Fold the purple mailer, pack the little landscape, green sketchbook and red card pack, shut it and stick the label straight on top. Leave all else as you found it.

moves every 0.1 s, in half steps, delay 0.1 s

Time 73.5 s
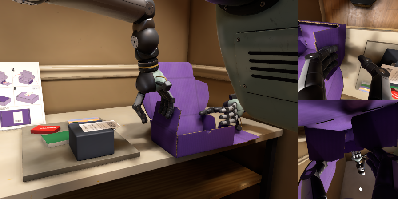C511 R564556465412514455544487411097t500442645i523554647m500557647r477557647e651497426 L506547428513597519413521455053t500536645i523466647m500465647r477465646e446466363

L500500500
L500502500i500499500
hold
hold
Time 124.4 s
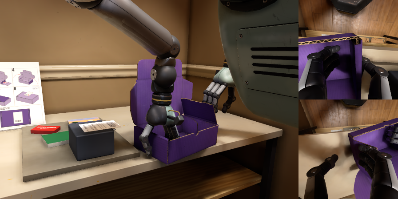C511 R566547457477597498417479449052t500464645i523534647m500534647r477534646e648459431 L510573421495600497414495449045t500531645i523471647m500468647r477471647e466464378

R479500531502484499500 Lm500510500
R479498529502484499500i500502500
R480498527500486500500 Lm500510500
R484500518500490500500i500501501 Lm500511500
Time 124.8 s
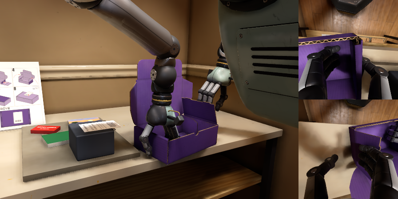C511 R562547464477597495423479439052t500464645i523536646m500534647r477534646e641459433 L510573421496600498414495449045t500531645i523471647m500469647r477471647e466464378

R491500508
Ri500500501
Lm500512500
Ri500499500
R494490498 Lr500492502
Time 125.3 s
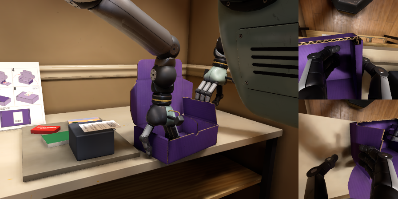C511 R560547467477597494426479436052t500464645i523536647m500534647r477534646e637458434 L510573421496600498414495449044t500531645i523471647m500470647r477472647e466464378

R488478499
R468484487504500493500
R444502469508498479500
R436526463508498471500e385488515 Lm500503500
